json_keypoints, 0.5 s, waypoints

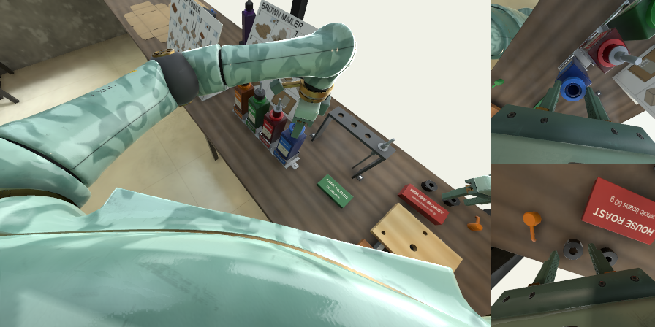R 403 -640 31, 0 0 -100, 8 100 0, 56. L 454 -67 179, 0 0 -100, 99 -12 0, 45. Base. Camera 121 13 567, 42 10 -90, 22 -97 0
{"right": {"points": [402.7, -639.8, 151.2, 399.4, -677.8, 31.2, 405.6, -602.2, 31.1]}, "left": {"points": [454.1, -66.2, 298.6, 486.6, -70.6, 178.7, 422.2, -62.9, 178.6]}, "base": [0.0, 0.0, 0.000]}

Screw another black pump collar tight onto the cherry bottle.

{"right": {"points": [403.0, -639.1, 130.6, 399.8, -677.2, 10.7, 406.0, -601.6, 10.5]}, "left": {"points": [454.2, -66.2, 298.6, 485.3, -70.4, 178.7, 423.6, -63.1, 178.5]}, "base": [-0.1, -0.3, 0.000]}
